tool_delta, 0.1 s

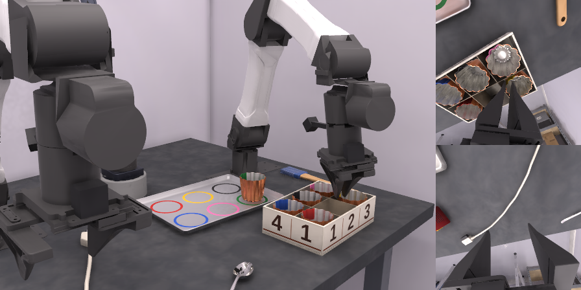R -176 265 478, -3 100 1, 75 1 66, 75. L 227 325 834, 14 99 -1, 98 -14 12, 11. Camera 386, 0 27 96, 100 0 0

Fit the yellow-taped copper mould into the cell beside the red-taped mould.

R500500500 L501500505500502500500
